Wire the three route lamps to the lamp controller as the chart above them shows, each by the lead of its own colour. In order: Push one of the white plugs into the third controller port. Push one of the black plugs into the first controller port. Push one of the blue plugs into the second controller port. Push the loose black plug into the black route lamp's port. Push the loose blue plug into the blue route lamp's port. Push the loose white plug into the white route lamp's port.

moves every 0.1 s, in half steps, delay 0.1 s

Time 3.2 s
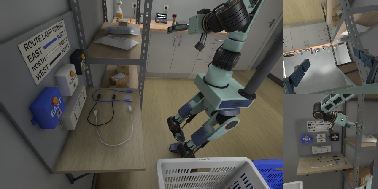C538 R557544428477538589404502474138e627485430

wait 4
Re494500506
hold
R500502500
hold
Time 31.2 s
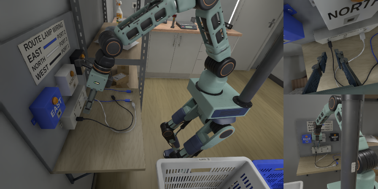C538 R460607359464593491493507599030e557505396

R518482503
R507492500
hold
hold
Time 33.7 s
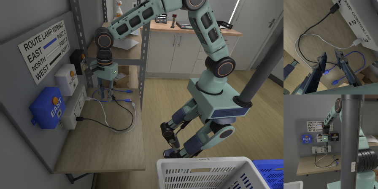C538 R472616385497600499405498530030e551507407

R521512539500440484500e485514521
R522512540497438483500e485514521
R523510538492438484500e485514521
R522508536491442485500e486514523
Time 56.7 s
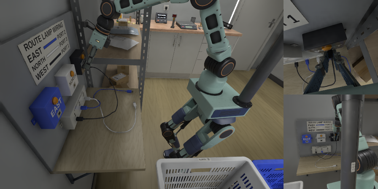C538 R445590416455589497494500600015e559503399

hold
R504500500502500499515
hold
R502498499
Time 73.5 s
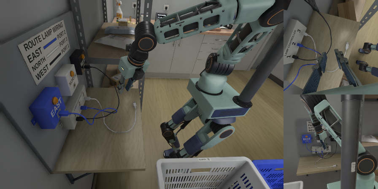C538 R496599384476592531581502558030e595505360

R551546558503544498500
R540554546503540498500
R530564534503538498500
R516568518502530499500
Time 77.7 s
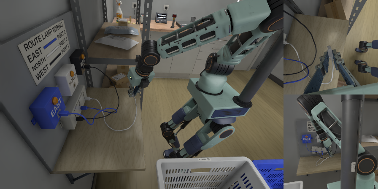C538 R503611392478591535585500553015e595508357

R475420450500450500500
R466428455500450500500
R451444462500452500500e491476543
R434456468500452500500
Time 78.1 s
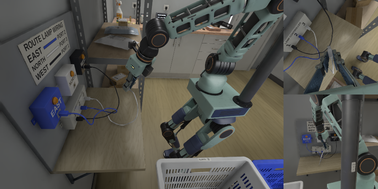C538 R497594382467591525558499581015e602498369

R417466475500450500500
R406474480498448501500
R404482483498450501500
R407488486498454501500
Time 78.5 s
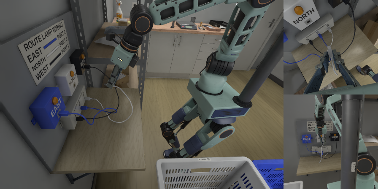C538 R479588376462592511524498597015e591496376

R413496487497460502500
R427504491497470502500
R443510495499480503500
R460512496499490503500
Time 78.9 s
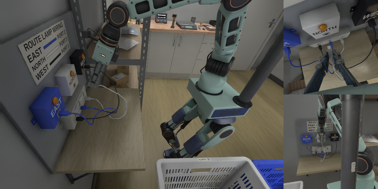C538 R461587374461592500497499600015e575500380

R475508497
R486506499
R493504500
hold
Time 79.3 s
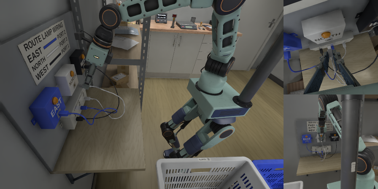C538 R456589374460591498495500600015e570503380

hold
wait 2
R498500501
R492500502
R486500504
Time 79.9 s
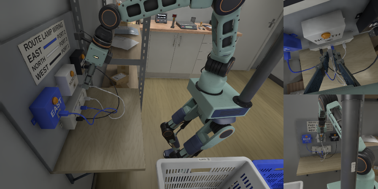C538 R455589374460591498495500600015e569503380

R481500504
R481500504500498500500
R483500503
R486500499
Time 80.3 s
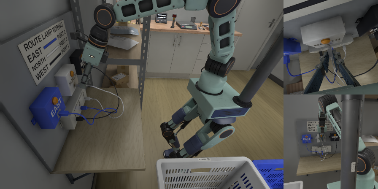C538 R451589375460592498494499600015e566505380

R486500497
R485500498
R480502498499500503500
R478502499
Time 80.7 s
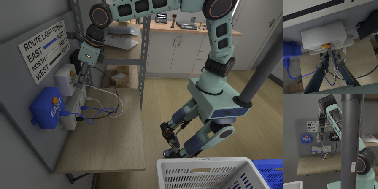C538 R449589375460592498494500600015e563507380

R477502497
R478502499499500503500
R477502497
hold
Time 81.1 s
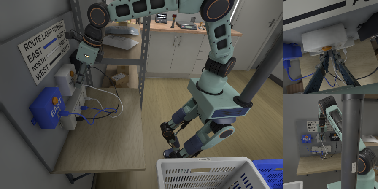C538 R448589375460592498494500600015e561508380

hold
R480502498
R483502499
R490502499499500503500
R496500498e505500492
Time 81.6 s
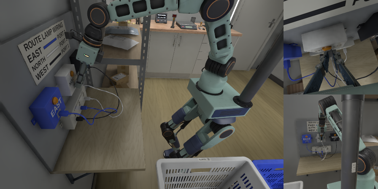C538 R448589375460592498494500600015e561508380

R500500500500500500500
R502500499
hold
hold
R502500499500500500515
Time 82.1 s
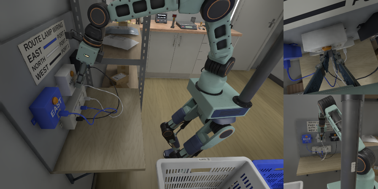C538 R448589375460592498494500600015e562508379

hold
hold
hold
hold
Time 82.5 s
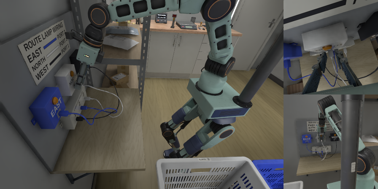C538 R448589374460592498494500600030e563508379

hold
R503494501
R508484502
R517472501
R529464501500500500530
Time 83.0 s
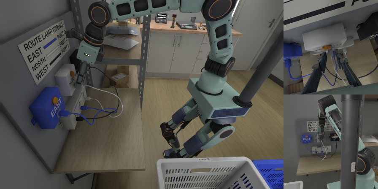C538 R449588375460592498494500600030e564507379

R548456502
R563454504
R579454506
R583460506
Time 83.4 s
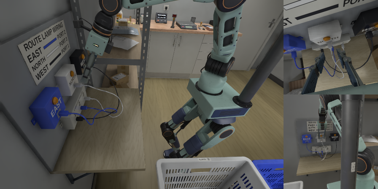C538 R458578375460591498494500600050e574499382

R580464505
R569470505
R549478503
R531486500
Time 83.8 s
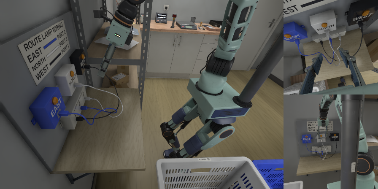C538 R475570376459591497494500600060e590490391

R514494501
hold
hold
hold
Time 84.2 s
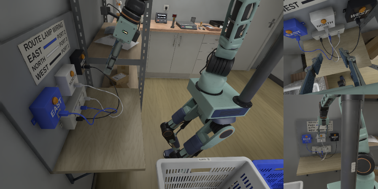C538 R480568376460591498494500600060e593489395

hold
hold
hold
hold
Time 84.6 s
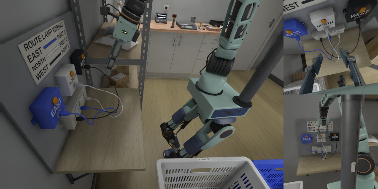C538 R479568376460592498494500600060e593489394

hold
hold
hold
hold
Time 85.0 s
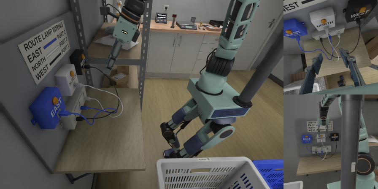C538 R479568376460592498494500600060e593489394

done
